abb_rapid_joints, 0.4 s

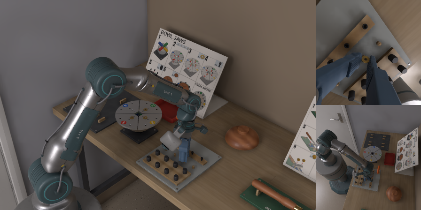R joints 57 29 99 -10 60 -129, 286 -453 27, -20 4 -98, -96 20 20, 17. Torso joints 75. Base. Camera -977 -443 1202, 81 6 -59, 6 -100 -1
MoveAbsJ [56.6,29.4,99.5,-9.6,59.5,-129.1], vmax, fine, tool0;
g_MoveTo 16.7;
Set_torso [75.1];
Set_base [0.0,0.0,0.0];

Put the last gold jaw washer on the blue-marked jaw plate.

MoveAbsJ [52.1,24.6,98.0,-8.3,66.3,-126.2], vmax, fine, tool0;
g_MoveTo 12.9;
Set_base [0.2,0.0,0.0];
